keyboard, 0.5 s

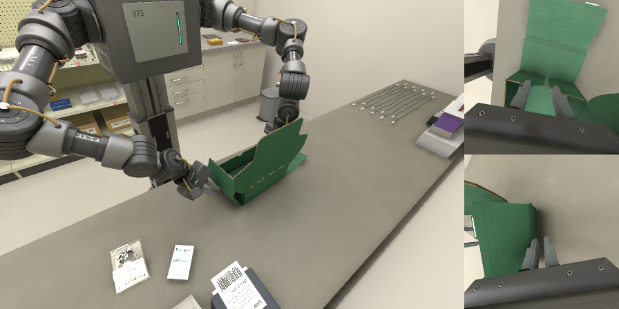R -35 565 447, 61 77 21, -50 58 -64, 12. L 191 547 644, -7 99 8, 64 10 -76, 43. Camera 630, 3 66 75, 100 -4 0

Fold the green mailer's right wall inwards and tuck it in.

R> d11 r2 s1 l3 L> z4
